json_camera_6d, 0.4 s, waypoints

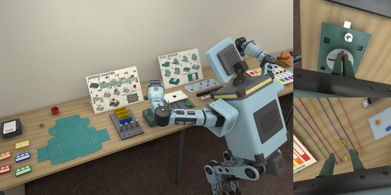R 818 -317 2182, 1 81 58, -99 9 -11, 40. L 63 81 1772, 1 82 58, -41 -52 75, 5. Base. Camera 2002, -1 -81 -58
{"right": {"position": [0.818, -0.317, 2.182], "rotation": [0.140, 0.573, -0.808, -0.990, 0.093, -0.105], "gripper": 0.040}, "left": {"position": [0.063, 0.081, 1.772], "rotation": [-0.912, 0.248, -0.328, -0.411, -0.521, 0.748], "gripper": 0.005}, "base": [0.000, 0.000, 0.000]}

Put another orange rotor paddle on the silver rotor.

{"right": {"position": [0.818, -0.317, 2.182], "rotation": [0.140, 0.573, -0.808, -0.990, 0.093, -0.105], "gripper": 0.040}, "left": {"position": [0.063, 0.088, 1.777], "rotation": [-0.913, 0.249, -0.323, -0.407, -0.523, 0.748], "gripper": 0.000}, "base": [0.000, 0.000, 0.000]}
